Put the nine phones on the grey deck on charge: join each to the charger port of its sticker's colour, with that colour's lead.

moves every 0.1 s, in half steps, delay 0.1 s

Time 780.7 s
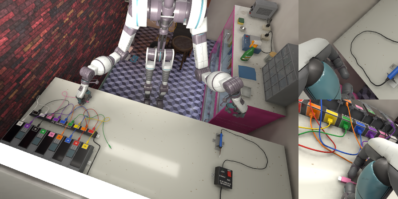C560 R380778404505599488438493422003t524541632i526576635m509554592e444757528 L650728356500600500416500554003t524459633i527425635m509445593e627745459

Ri501495500
Rt500498501i500499500
Rt500502499i500496498m500500499
Rt500507497i501493495m500500496
Rt501510496i502490494
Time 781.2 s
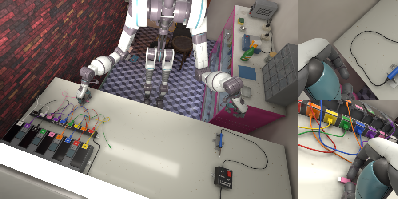C560 R380778404505599488438493422000t525542632i527571635m509554592e444757528 L650727356500600500416500554003t524459633i527425635m509445593e627745459

R499506498i502491495m500500496
R499504498t501511497i502490495m500500496
R499500498m500500496
R499496498m500500496
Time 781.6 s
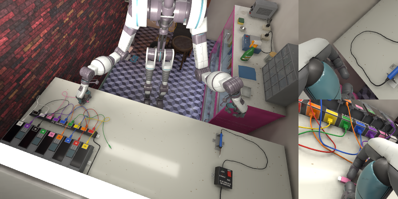C560 R380778404505599488438493422000t525543632i527570635m509554587e444757528 L650727356500600500416500554003t524459633i527425635m509445593e627745459

R499488498t501510496m500500496
R500470500t500506497i501492496m500500496
R501458502t500503499i501495498m500500496
R501470502m500501497
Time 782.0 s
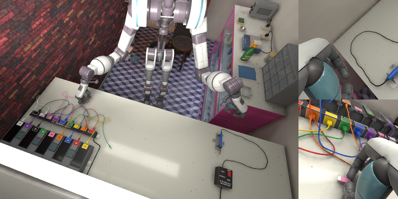C560 R380775403505599488438493422000t525544632i527571635m509554582e443757528 L649727356500600500416500554003t524459633i527425635m509445593e627745459

R500490500i501495497
Rt501505498i501494497m500501499
hold
R498496499
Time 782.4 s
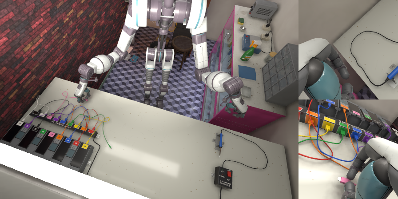C560 R380771404505599488438493422000t525544633i527570636m509556579e442757527 L649727356500600500416500554003t524459633i527425635m509445593e627745459

R492482488500502500500
R484466474500508500500
R472452450500526500500
R462444430502544499500
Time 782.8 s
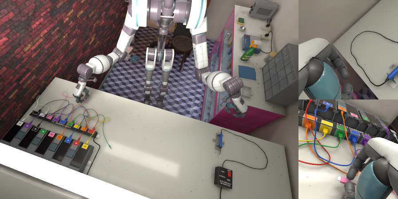C560 R377766400504599487434493425000t525544633i527570636m509556578e440756518 L649727356500600500416500554003t524459633i527425635m509445593e627745459

R453444416504560499500t500506498
R447454408504572499500t500507497i501493496
R444470404502580499500t500508497i501491496
R444484406502580499500t501510496i502490495e499448348
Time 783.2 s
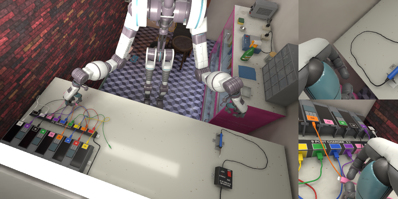C560 R368757384502599488411496455000t524544633i527571636m509556578e441753493 L649727356500600500416500554003t524459633i527425635m509445593e627745459

R445500410502578499500t501511495i502489494e491436361
R444510413502574501500i502488493e495424361
R450520413501564502500t501511494e497416367
R460522412501554502500e492408379
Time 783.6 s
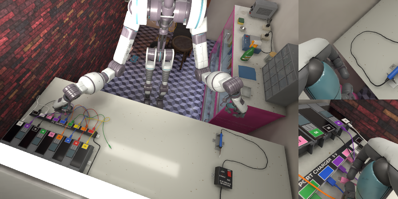C560 R355757362497599490401499516000t524544633i527570636m509556578e440735454 L649727356500600500416500554003t524459633i527425635m509445593e627745459

R469524418501542502500
R474520428501528502500
R478516442499514502500
R485512457498506501500
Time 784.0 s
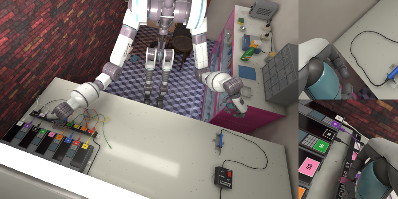C560 R349761347495600492409499541000t524544633i527570636m509556578e438720438 L649728356500600500416500554003t524459633i527425635m509445593e627745459

R491510471
R496504487
Rt501511495i502489494
Rt501507497i502492496
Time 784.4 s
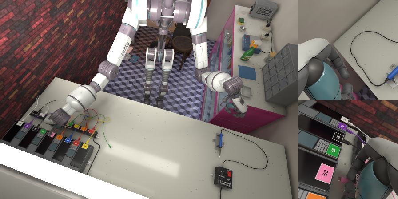C560 R347762340495600492410499544000t524544633i527570636m509556578e435710432 L649727356500600500416500554003t524459633i527425635m509445593e627745459

Rt500505498i501494497
R499502498501498502500
R498504492504498507500
R496504489507498508500t501505498
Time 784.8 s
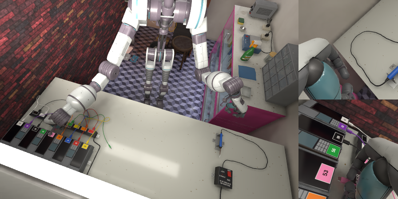C560 R347763340494600492410498543000t524544633i527570636m509556578e435711432 L649727356500600500416500554003t524459633i527425635m509445593e627745459

R497500490506498505500
R496500495
R498500499
hold
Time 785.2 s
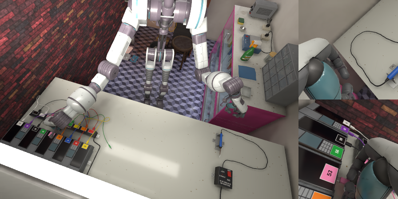C560 R346763339491599495409493542000t524544633i527570636m509556578e435708430 L649727356500600500416500554003t524459633i527425635m509445593e627745459

hold
hold
R500498500497496497500
R498496501495492491500
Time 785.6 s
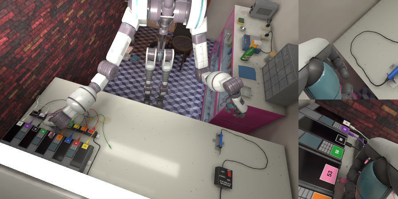C560 R346763338491599495409494541000t524544633i527570636m509556578e435708430 L649727356500600500416500554003t524459633i527425635m509445593e627745459

R496496501
R497496497
R498500494
R498500492
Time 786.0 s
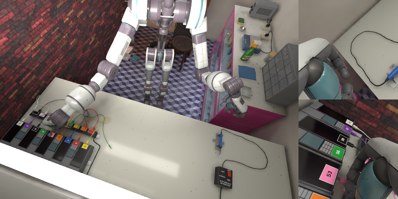C560 R346762338495600493408498539000t524544633i527570636m509556578e434709431 L649727356500600500416500554003t524459633i527425635m509445593e627745459

Rt501507497i501493497
Rt502509496i502492496
Rt502510495i502491495
Rt502511495i502489494
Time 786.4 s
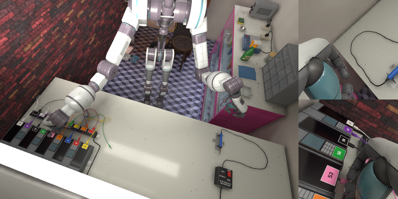C560 R345762338495600493408498538000t524544633i527570636m509556578e434707430 L649727356500600500416500554003t524459633i527425635m509445593e627745459

Rt502514493i502486492m500500501
R501502498504500505500t503521488i504480487
R503500497505500509500t504523486i505478485
R503502495503500510500t504524486i505477485
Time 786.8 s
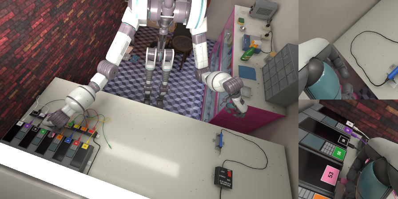C560 R346762338492600494408495538000t524544633i527570637m509556579e434707430 L649727356500600500416500554003t524459633i527425635m509445593e627745459

R500502494502500508500
R500502494502500508500m500500499
R498502492i505476483
R497502490500500500500
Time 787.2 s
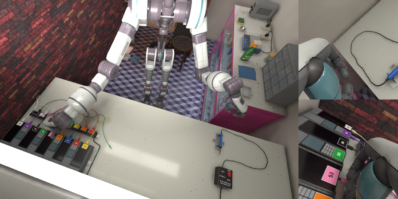C560 R346762337487599496408489538000t523546633i527571638m509556579e435708430 L650727356500600500416500554003t524459633i527425635m509445593e627745459

R495500489499500496500
hold
Rt506521488
hold
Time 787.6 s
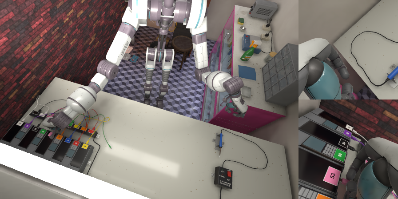C560 R345762336488599495408491538000t522550630i528567636m509556578e434706429 L650727356500600500416500554003t524459633i527425635m509445593e627745459

Rt505517491i504482488
hold
hold
R501500502t505518490i504482488
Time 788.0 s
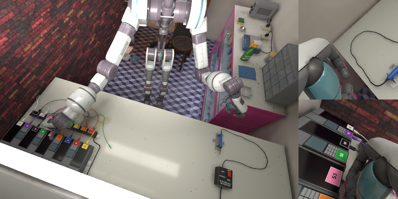C560 R345762336488599495408491538000t523551630i528563634m509556578e434705429 L649727356500600500416500554003t524459633i527425635m509445593e627745459

R501502502
Rt505519490i504481488
Rt505516492i504484490m500501498
R500498500t504512494i503488492m500501497
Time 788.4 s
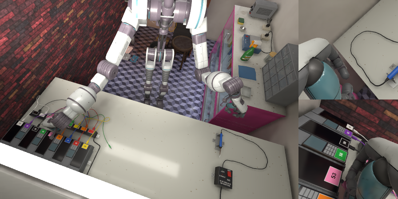C560 R345762336488599495408491538000t523551631i528563635m509556578e434706429 L649727356500600500416500554003t524459633i527425635m509445593e627745459

R500500500t503508496i503492495m500501497
Rt502503498i502497497m500501497
Rt501499500i499501499m500501497
Rt500497501i496504501m500500501
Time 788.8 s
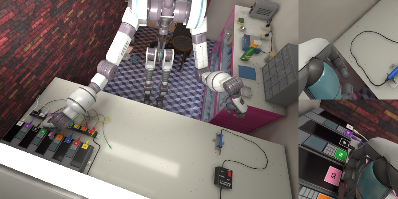C560 R345762336488599495408491538000t523551631i532564634m509557574e434706429 L649727356500600500416500554003t524459633i527425635m509445593e627745459

Rt500497501m500498506
Rm500498508
Rt501503498i500496497m500498508
Rt503513493i502487492
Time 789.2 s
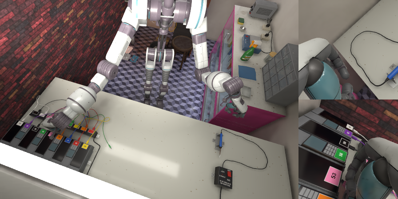C560 R345762336488599495408491538000t523548631i529566635m509555582e434706429 L649727356500600500416500554003t524459633i527425635m509445593e627745459

R500498500t503517490i503483489m500500501
R500494500t502512494i503489493m500500496
R502492501t502509495i503493495m500500497
R505492503t501498499i501504499m500500503
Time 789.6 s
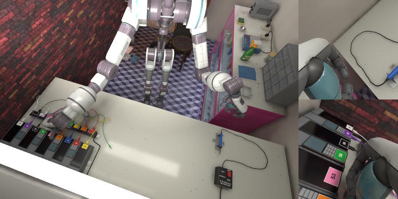C560 R345762336488599495408491538000t523550630i528564633m509555581e434706429 L649727356500600500416500554003t524459633i527425635m509445593e627745459

R507494502t500486502i499516502m500499509
R504496501t499481503i496520503m500498510
R502498499t499486503m499500508
Rt500495501i498505501
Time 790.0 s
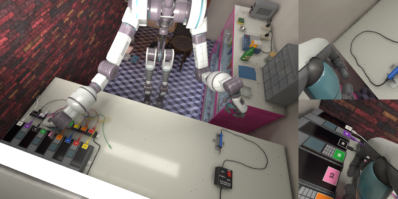C560 R346760337488599495408491538010t523536632i528581635m509553590e435708430 L649727356500600500416500554003t524459633i527425635m509445593e627745459

hold
Rt501501500i499498500m500501500
Rt500501500
Rt500502500
Ri499499500
hold
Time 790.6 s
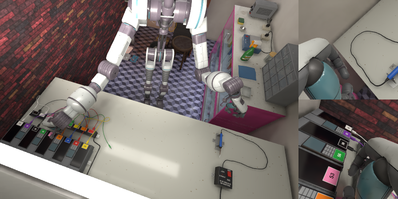C560 R346760336488599495408491538012t524535633i526581636m508555593e435707430 L649727356500600500416500554003t524459633i527425635m509445593e627745459

hold
R501500498
R501502496
hold
R500500500
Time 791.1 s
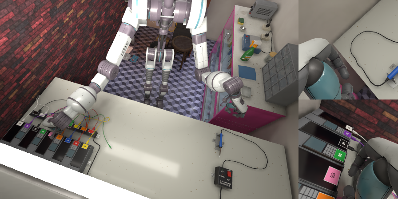C560 R346761336488599495408491538012t524536633i526581636m508555593e435707429 L649727356500600500416500554003t524459633i527425635m509445593e627745459

Rt500501500
R501496502t501500500i500498499
R502478508499500498500t501503500i501495500
R508464519497500497500t500504500
